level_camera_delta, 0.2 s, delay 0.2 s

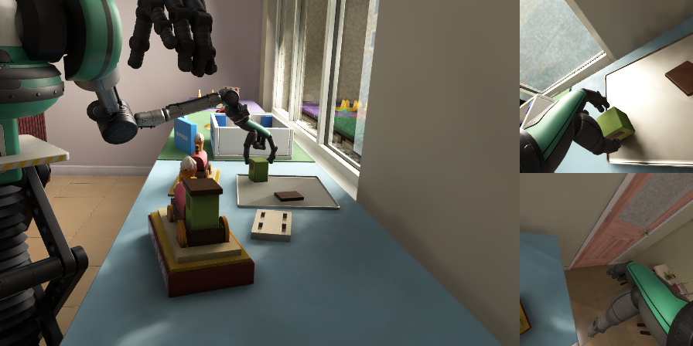R -101 4 460, 0 100 0, 78 0 -62, 96, tips 15 -12 123, 21 106 124, 4 106 125, -13 107 122, -28 104 102. L 11 306 1256, 0 100 0, -92 0 -39, 62, tips 15 -8 125, 24 -85 125, 6 -85 125, -10 -40 66, -22 -39 60. Base. Camera 1198, 1 27 96, 100 -5 0

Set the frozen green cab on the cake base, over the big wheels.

R500500500 L500507500500500500494t500495500i500506500m500505500r500500499l500500499 B500500500
